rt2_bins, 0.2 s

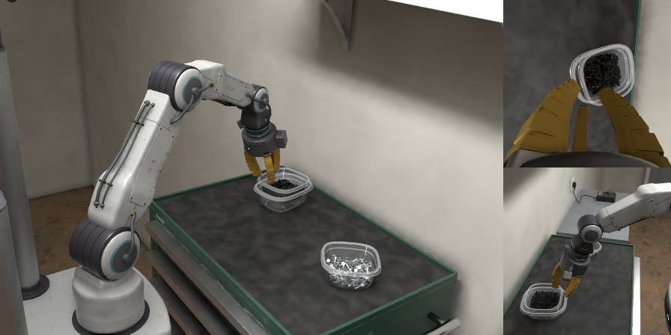R 567 179 114, 32 11 -94, 92 18 34, 34. Camera -235 -910 754, 51 75 -42, 83 -55 3

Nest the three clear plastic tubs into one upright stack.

0 128 128 129 128 128 128 172
